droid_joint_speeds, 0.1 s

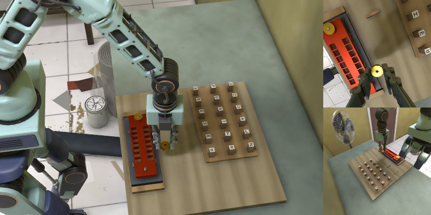R joints 25 29 10 119 -9 32 -90, 435 -114 105, 0 0 -100, 99 -15 0, 26. Torso joints 409. Base. Camera 324 -823 1162, 9 62 -78, 99 -15 0

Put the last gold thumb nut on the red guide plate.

[0.68, -0.06, 0.53, 0.19, -0.44, -0.01, -1.85, 1.00, 0.000, 0.000, 0.000, 0.00]
